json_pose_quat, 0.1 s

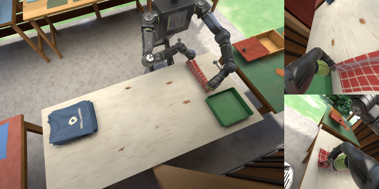R 294 85 96, 3 13 -99, 26 96 13, 0, tips 15 46 121, 23 54 124, 5 53 124, -10 43 56, -22 42 51. L 612 84 93, -1 6 -100, -28 96 6, 0, tips 14 -36 125, 20 -50 126, 4 -49 125, -12 -47 122, -28 -49 109. Base. Camera 953 -585 1138, -42 12 -90, 36 93 -4
{"right": {"position": [0.294, 0.085, 0.096], "rotation": [0.004, 0.133, 0.989, 0.066], "gripper": 0.000, "thumb": [0.015, 0.046, 0.121], "index": [0.023, 0.054, 0.124], "middle": [0.005, 0.053, 0.124], "ring": [-0.010, 0.043, 0.056], "little": [-0.022, 0.042, 0.051]}, "left": {"position": [0.612, 0.084, 0.093], "rotation": [0.002, 0.140, -0.990, -0.032], "gripper": 0.000, "thumb": [0.014, -0.036, 0.125], "index": [0.020, -0.050, 0.126], "middle": [0.004, -0.049, 0.125], "ring": [-0.012, -0.047, 0.122], "little": [-0.028, -0.049, 0.109]}, "base": [0.000, 0.000, 0.000]}

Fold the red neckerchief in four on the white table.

{"right": {"position": [0.293, 0.068, 0.080], "rotation": [0.006, 0.133, 0.988, 0.079], "thumb": [0.020, 0.073, 0.105], "index": [0.020, 0.038, 0.117], "middle": [0.005, 0.038, 0.115], "ring": [-0.011, 0.043, 0.056], "little": [-0.021, 0.041, 0.052]}, "left": {"position": [0.612, 0.068, 0.079], "rotation": [0.000, 0.144, -0.989, -0.038], "thumb": [0.016, -0.054, 0.119], "index": [0.020, -0.039, 0.122], "middle": [0.004, -0.046, 0.123]}}
